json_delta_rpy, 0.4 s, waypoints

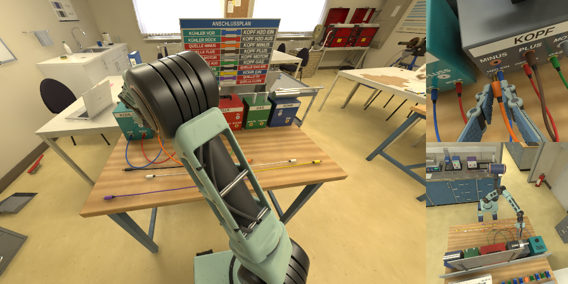R 637 312 121, 56 0 -83, 0 -100 -1, 16. Base. Head -9 41. Camera 3 122 547, 74 -11 -66, -15 -99 0

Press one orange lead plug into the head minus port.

{"arm": {"position": {"x": 1.4, "y": -4.3, "z": 0.0}, "grip": 0.00}, "base": {"forward": 0.2, "left": 0.4, "turn_left": 0.0}, "head": {"pan": 0.1, "tilt": 0.0}}
